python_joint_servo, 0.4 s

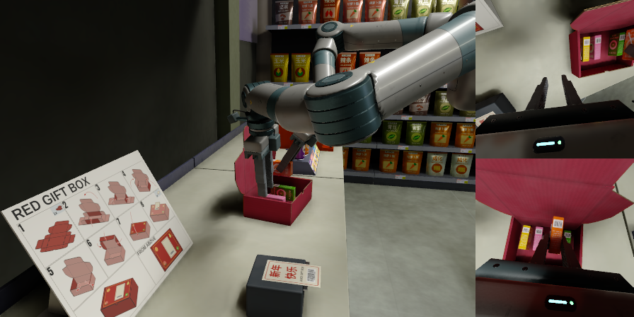R joints 92 8 -129 110 -136 67 -53, 599 -14 140, 52 -1 -85, -7 -100 -3, 29. L joints 58 50 -70 105 77 -81 49, 568 248 158, -1 -21 -98, -4 -98 21, 36. Torso joints 879. Base. Camera 259 1131 499, 39 -88 -27, -91 -40 -1
right.servo_j([1.612, 0.147, -2.256, 1.925, -2.380, 1.164, -0.926])
right.gripper.move(0.029)
left.servo_j([1.017, 0.864, -1.228, 1.831, 1.340, -1.409, 0.856])
left.gripper.move(0.036)
torso.move(0.879)
base.move(0.000, 0.000, 0.000)

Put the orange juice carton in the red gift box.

right.servo_j([1.398, 0.113, -2.273, 1.729, -2.521, 1.145, -0.984])
right.gripper.move(0.023)
left.servo_j([1.013, 0.864, -1.228, 1.829, 1.338, -1.405, 0.854])
torso.move(0.882)
